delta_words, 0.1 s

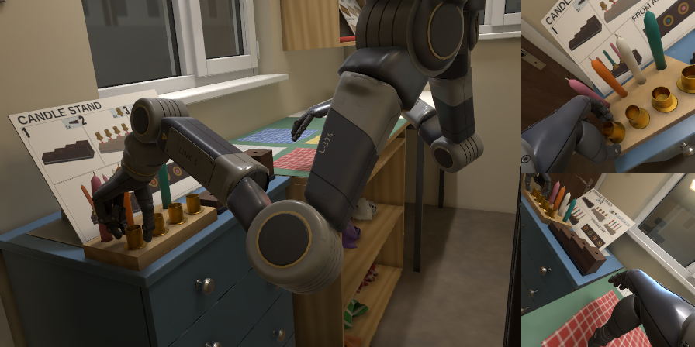R 134 279 1206, -31 95 0, -95 -31 1, 96, tips 15 -12 123, 21 106 124, 4 106 125, -13 107 122, -28 104 102. L -252 304 708, 0 100 0, 88 0 -48, 46, tips 15 -16 124, 24 -77 125, 6 -77 125, -10 -40 66, -21 -39 59. Base. Camera 1121, -2 29 96, 100 8 0

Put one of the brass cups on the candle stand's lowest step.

R right 0 L left 1 down 2 close 1t500500500i500500500m501499500r500500500l500500500 B500500500
